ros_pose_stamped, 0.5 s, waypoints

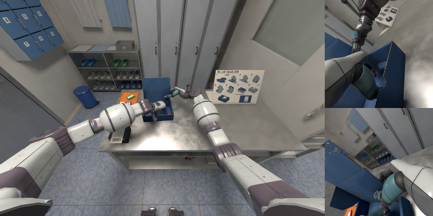R 816 -27 929, -16 93 -33, 97 9 -23, 4, tips 21 38 152, 31 61 153, 6 64 153. L 722 22 830, 31 5 -95, -66 73 -18, 46, tips 22 -25 153, 30 -91 154, 6 -92 155. Base. Head 0 48. Camera 125 -1 1533, 67 0 -74, 0 -100 0
right_pose: {position: {x: 0.8157, y: -0.0272, z: 0.9285}, orientation: {x: -0.597, y: -0.555, z: -0.318, w: 0.484}}
right_gripper: {position: 0.0040}
right_thumb: {thumb_x: 0.0207, thumb_y: 0.0379, thumb_z: 0.1521}
right_index: {index_x: 0.0312, index_y: 0.0607, index_z: 0.1531}
right_middle: {middle_x: 0.0060, middle_y: 0.0639, middle_z: 0.1533}
left_pose: {position: {x: 0.7225, y: 0.0218, z: 0.8300}, orientation: {x: -0.364, y: 0.918, z: -0.036, w: 0.154}}
left_gripper: {position: 0.0457}
left_thumb: {thumb_x: 0.0219, thumb_y: -0.0254, thumb_z: 0.1530}
left_index: {index_x: 0.0299, index_y: -0.0914, index_z: 0.1544}
left_middle: {middle_x: 0.0060, middle_y: -0.0917, middle_z: 0.1545}
base: {forward: 0.0000, left: 0.0000, turn_left: 0.000}
head: {pan: -0.001, tilt: 0.835}

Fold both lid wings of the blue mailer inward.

right_pose: {position: {x: 0.8173, y: -0.0287, z: 0.9280}, orientation: {x: -0.597, y: -0.554, z: -0.317, w: 0.486}}
right_gripper: {position: 0.0090}
right_thumb: {thumb_x: 0.0210, thumb_y: 0.0346, thumb_z: 0.1519}
right_index: {index_x: 0.0303, index_y: 0.0641, index_z: 0.1531}
right_middle: {middle_x: 0.0057, middle_y: 0.0671, middle_z: 0.1532}
left_pose: {position: {x: 0.7193, y: 0.0249, z: 0.8110}, orientation: {x: -0.367, y: 0.918, z: -0.040, w: 0.145}}
left_gripper: {position: 0.0647}
left_thumb: {thumb_x: 0.0294, thumb_y: -0.0064, thumb_z: 0.1539}
left_index: {index_x: 0.0298, index_y: -0.0921, index_z: 0.1549}
left_middle: {middle_x: 0.0060, middle_y: -0.0921, middle_z: 0.1549}
head: {pan: 0.001, tilt: 0.835}
